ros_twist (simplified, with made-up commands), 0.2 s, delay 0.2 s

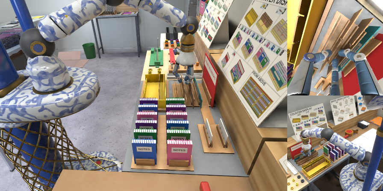R 624 152 80, -1 -1 -100, 100 -2 -1, 21, tips 0 -19 147, 16 9 146, -16 10 146. Base. Camera 498 -624 507, -9 83 -55, 100 6 -6

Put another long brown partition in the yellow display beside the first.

twist: {linear: {x: 0.004, y: 0.003, z: -0.016}, angular: {x: 0.00, y: 0.00, z: 0.00}}
gripper: {position: 0.022}
thumb: {thumb_x: 0.000, thumb_y: 0.000, thumb_z: 0.000}
index: {index_x: 0.000, index_y: 0.000, index_z: 0.000}
middle: {middle_x: 0.000, middle_y: 0.000, middle_z: 0.000}
cmd_vel: {linear: {x: 0.000, y: 0.000}, angular: {z: 0.00}}
